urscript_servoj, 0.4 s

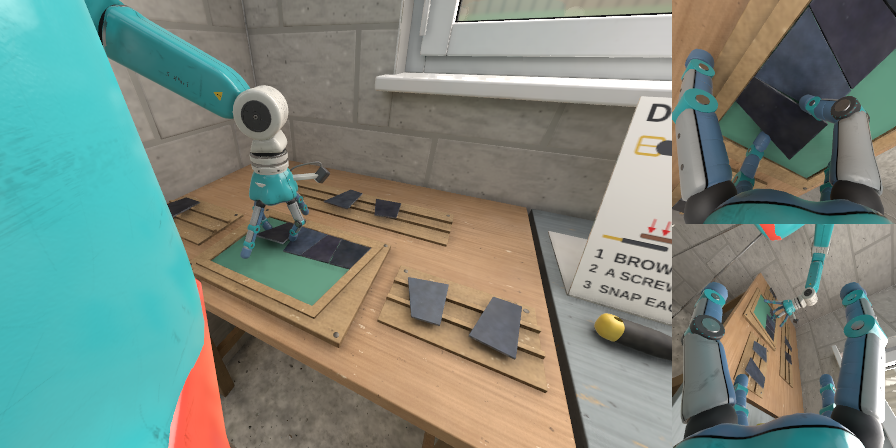R joints 19 27 -18 101 117 -85 2, 335 -90 206, -35 93 -7, 89 36 27, 126, tips 0 -73 123, 72 0 123, 0 72 123, -72 0 123. L joints 8 87 -42 118 -110 61 -30, 275 457 24, -1 -2 -100, 40 -92 1, 46, tips 0 29 123, 82 0 119, 0 -30 123, -87 0 116. Torso joints 468. Base. Head 54 34. Camera 128 71 313, 49 67 -57, 81 -59 0
servoj([0.3323, 0.4666, -0.3176, 1.7541, 2.0333, -1.4765, 0.0304]) # right
rq_move(0) # right
set_thumb([0.000, -0.073, 0.123]) # right
set_index([0.072, 0.000, 0.123]) # right
set_middle([0.000, 0.072, 0.123]) # right
set_ring([-0.072, 0.000, 0.123]) # right
servoj([0.1464, 1.5146, -0.7395, 2.0636, -1.9156, 1.0634, -0.5208]) # left
rq_move(163) # left
set_thumb([0.000, 0.029, 0.123]) # left
set_index([0.082, 0.000, 0.119]) # left
set_middle([0.000, -0.030, 0.123]) # left
set_ring([-0.087, 0.000, 0.116]) # left
set_torso([0.468])
set_base([0.000, 0.000, 0.0000])
set_head([0.9403, 0.6009])

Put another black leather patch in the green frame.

rq_move(150) # left
set_thumb([0.000, 0.033, 0.123]) # left
set_index([0.083, 0.000, 0.119]) # left
set_middle([0.000, -0.034, 0.123]) # left
set_ring([-0.088, 0.000, 0.116]) # left
set_base([0.000, 0.000, -0.0001])
